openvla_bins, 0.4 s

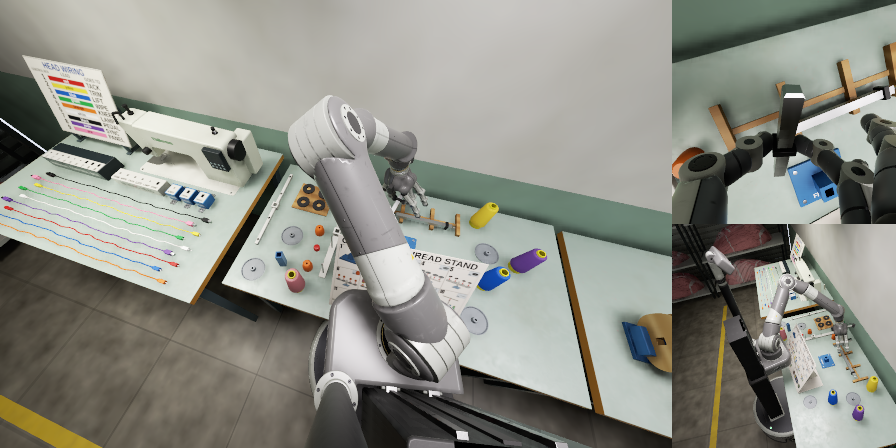R 259 -102 916, 24 47 85, 77 44 -46, 19, tips 0 -23 175, 30 95 176, 0 19 177, -30 95 176. Base. Camera 1567, 0 -51 -86

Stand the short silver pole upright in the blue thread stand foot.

130 133 119 157 108 66 7 128 128 128 128 128 128 128 128 128 128 128 128 128 128 128
